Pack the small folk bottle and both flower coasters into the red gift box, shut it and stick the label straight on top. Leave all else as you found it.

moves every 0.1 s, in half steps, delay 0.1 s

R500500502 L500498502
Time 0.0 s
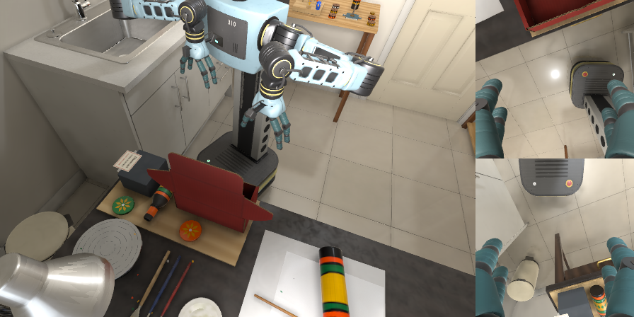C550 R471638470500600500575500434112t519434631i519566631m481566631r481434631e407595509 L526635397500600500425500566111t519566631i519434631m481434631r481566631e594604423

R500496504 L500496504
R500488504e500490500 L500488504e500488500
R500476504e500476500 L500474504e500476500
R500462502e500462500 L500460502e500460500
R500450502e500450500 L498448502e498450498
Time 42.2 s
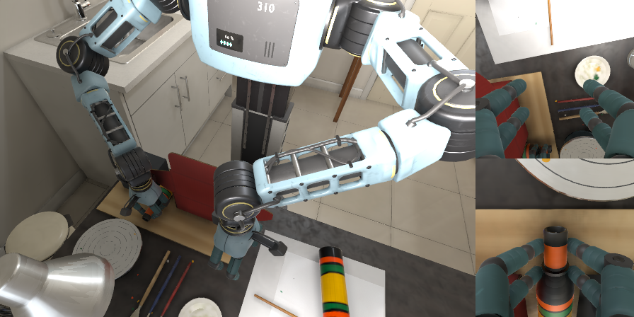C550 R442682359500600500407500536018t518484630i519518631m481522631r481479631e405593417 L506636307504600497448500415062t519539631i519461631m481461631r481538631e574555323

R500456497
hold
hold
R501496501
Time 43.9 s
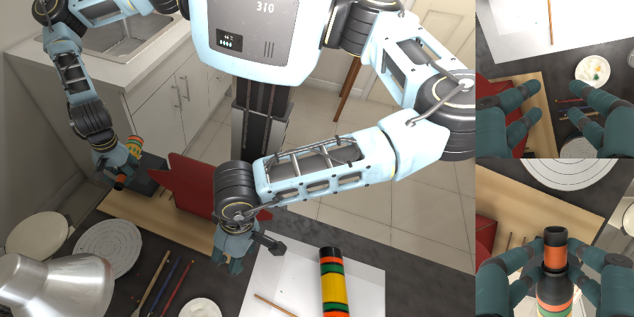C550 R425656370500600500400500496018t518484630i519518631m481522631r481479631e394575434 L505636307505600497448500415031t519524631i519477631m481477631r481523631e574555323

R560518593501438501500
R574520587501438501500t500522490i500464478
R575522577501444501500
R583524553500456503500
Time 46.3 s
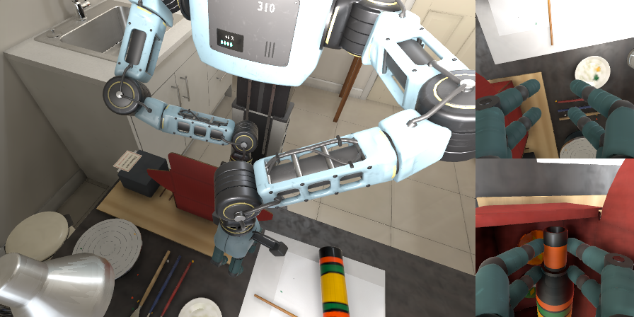C550 R504674359489595472464469412018t518484630i519518631m481522631r481478631e438604392 L506636307504600497448500415032t519524631i519476631m481476631r481524632e574555323

R496550504
R497530503
hold
hold
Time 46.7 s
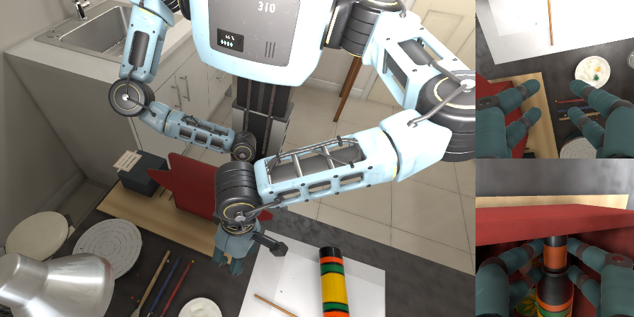C550 R504682359489595472464469412018t518484630i519518631m481522631r481478631e440606394 L506636307504600497448500415032t519524631i519476631m481476631r481524632e574555323

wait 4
R499500504 L499498504
hold
hold
R497500503
hold
hold
hold
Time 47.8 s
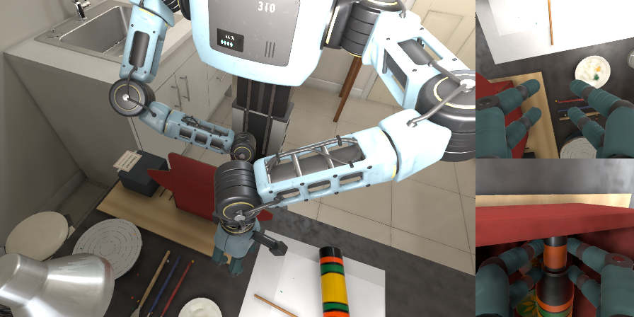C550 R503683360489595472464470412019t518484630i519518631m481522631r481478631e440606394 L506636307504600497448500415032t519524631i519476631m481476631r481524632e574555323

R500496503t501513495i499476489m499476491r499524491
R500492503t500502499i500496499m500496499r500504499
R500480503t500498500i500502500m500502500r500498500
R499468501t500497500i500504500m500504500r500497500
R500448503499500501500t500497500r500497500
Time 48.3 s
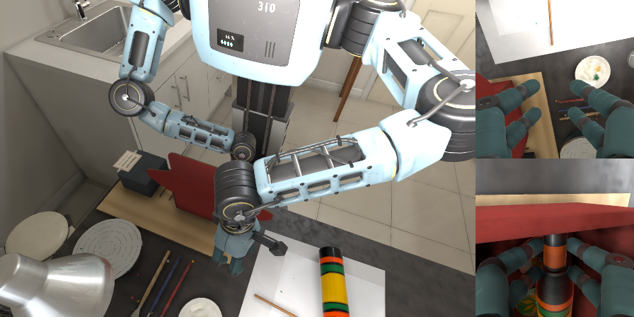C550 R504681360489595472464470412023t518481630i519520631m481524631r481476631e439606394 L506636307504600497448500415032t519524631i519476631m481476631r481524632e574555323

R500432503
R503416509t500497500i500502500m500499500r500501500e485476481
R505412514t500497500i500502500
R505420517 L499498501
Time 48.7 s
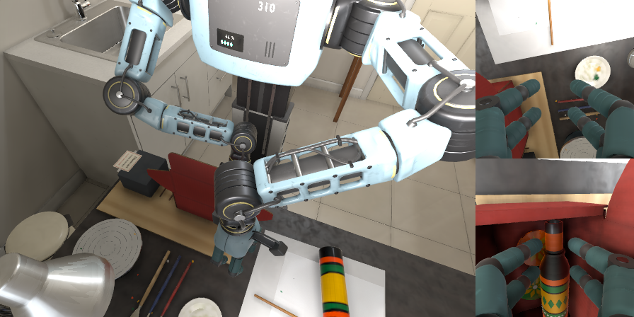C550 R504672360489595471464469412028t518479630i519523631m481526631r481474631e437604393 L506636307504600497448500415032t519524631i519476631m481476631r481524632e574555323

R504436516
R503458511t500499501
hold
hold
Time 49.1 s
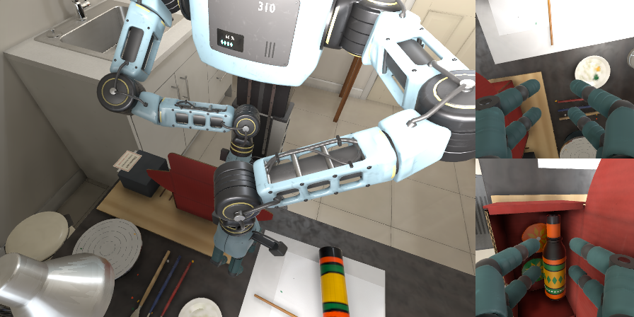C550 R504661362488595471464469412032t518476631i519524631m481524631r481476631e436601390 L506636307504600497448500415032t519524631i519476631m481476631r481524632e574555323

hold
hold
B499500501
B492497507
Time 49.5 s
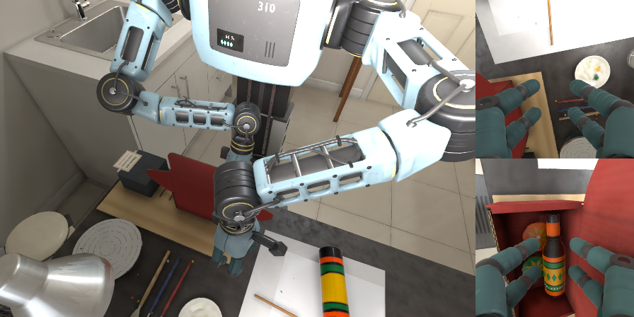C550 R505660362488595471464469412032t518476631i519524631m481524631r481476631e436601390 L506636307504600497448500415032t519524631i519476631m481476631r481524632e574555323

B478492517
B463486529
B453483537
B449481541
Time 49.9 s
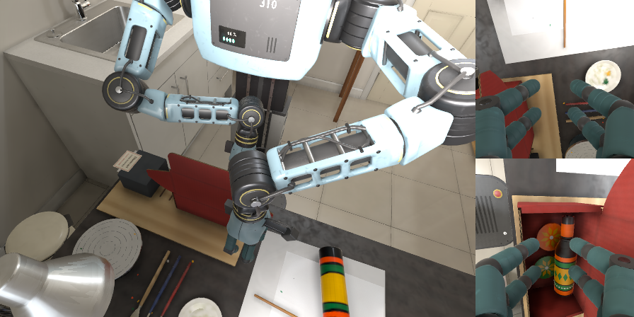C550 R510660375490595471471469409032t518476631i519524631m481524631r481476631e440601398 L515636320505600497454500411032t519524631i519476631m481476631r481524632e583554341

L499498506 B451482539
B460485532
B474490521
B489496509
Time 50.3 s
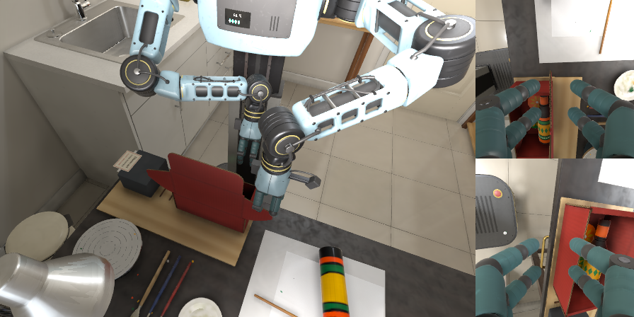C550 R516660394493595469480468407032t518476631i519524631m481524631r481476631e443601409 L526635340505600497463499407032t519524631i519476631m481476631r481524632e590555365

hold
hold
hold
hold
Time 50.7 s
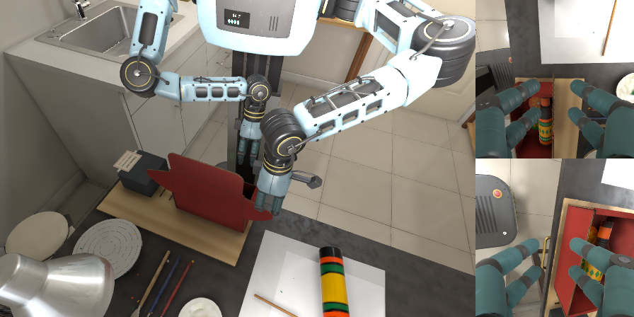C550 R516660392493595470480469407032t518476631i519524631m481524631r481476631e443601409 L526636338505600498463500407032t519524631i519476631m481476631r481524632e591555366

hold
hold
hold
hold
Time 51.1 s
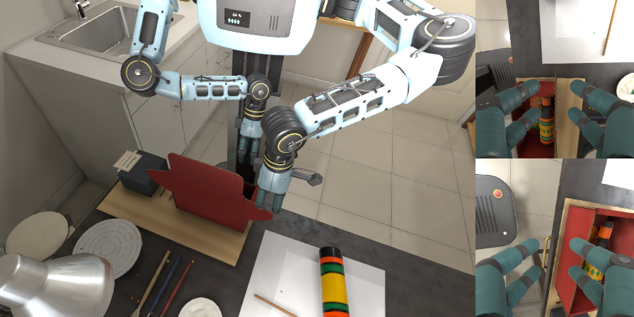C550 R516660393493595470480469407032t518476631i519524631m481524631r481476631e443601409 L526636339505600498463500407032t519524631i519476631m481476631r481524632e591555366

hold
hold
hold
hold
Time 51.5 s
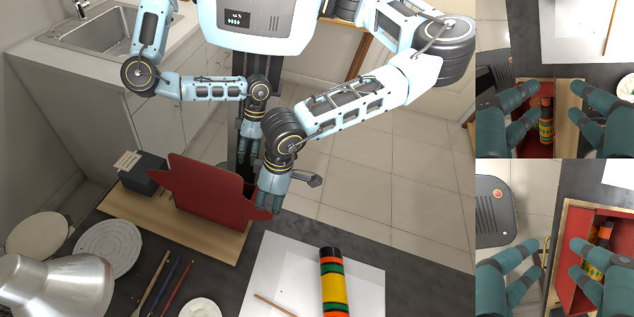C550 R516660393493595470480469407032t518476631i519524631m481524631r481476631e443601409 L526636339505600498463500407032t519524631i519476631m481476631r481524632e591555366

R499502503501498497500
R501508502502490489500e476510519
R502516499503480479500e454520539
R498520497500470468500e429530566
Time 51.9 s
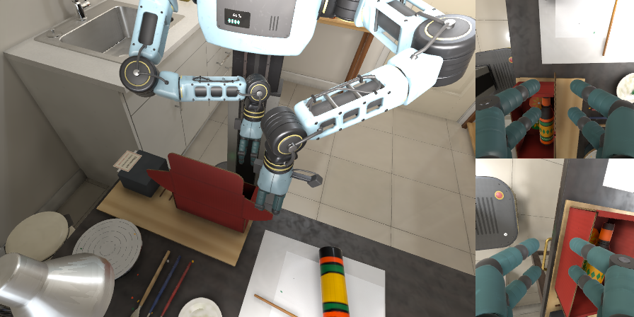C550 R516661393497595470482470406032t518476631i519524631m481524631r481476631e443601410 L526636339505600498463500407032t519524631i519476631m481476631r481524632e591555366

R487518492490458461500e407532590
R470512489476448458500e389526617
R448502485460440462500e376512641
R423486487442432472500e373490657
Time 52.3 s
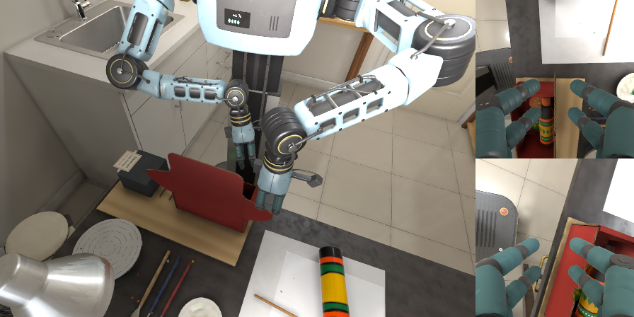C550 R514664391527590466500465406032t518476631i519524631m481524631r481476631e425607428 L526636339505600498463500407032t519524631i519476631m481476631r481524632e591555366

R405470495425426486500e376464665
R393454510413420501500e385436661
R395440528408416514500e400412648
R411434547409414523500e416398625
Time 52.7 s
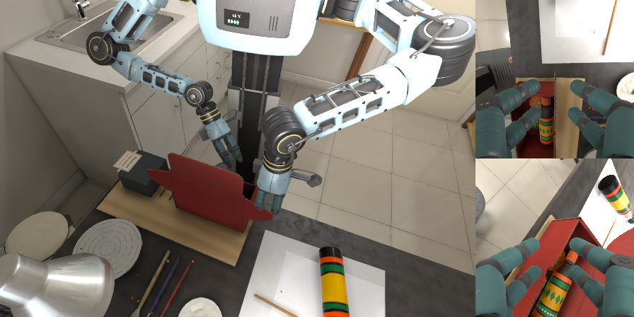C550 R501659390547573451528434430032t518476631i519524631m481524631r481476631e410603447 L526636339505600498463500407032t519524631i519476631m481476631r481524632e591555366

R430432557415418529500e434394598
R452438562429426527500e452404572
R472450555444440521500
R485466542461458514500
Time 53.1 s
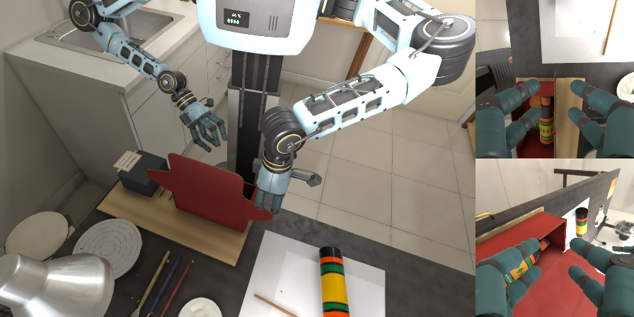C550 R490648399561557446559421482032t518476631i519524631m481524631r481476631e398587465 L526636339505600498463500407032t519524631i519476631m481476631r481524632e591555366

R495480525
hold
hold
hold
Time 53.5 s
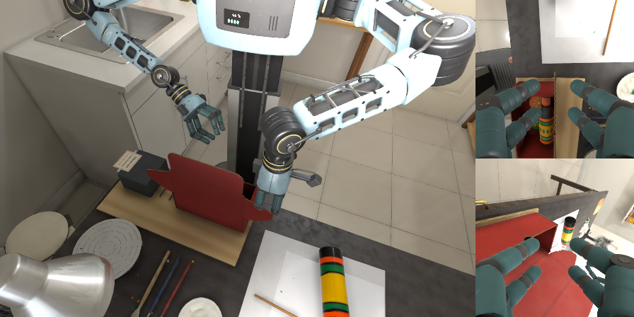C550 R488645402566553447563423501032t518476631i519524631m481524631r481476631e395580468 L526636339505600498463500407032t519524631i519476631m481476631r481524632e591555366

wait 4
R502500503
hold
hold
hold
R500500500498498501500
R492502488489494502500
R477504470474484508500
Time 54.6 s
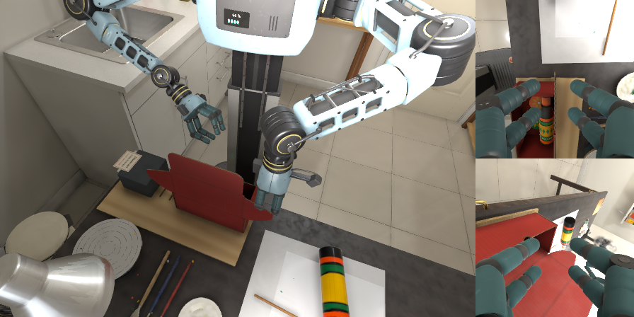C550 R488645402567553447563423503032t518476631i519524631m481524631r481476631e395580468 L526636339505600498463500407032t519524631i519476631m481476631r481524632e591555366

R451508446454472514500
R424508428435460522500
R393510421423448529500
R364508428416440536500
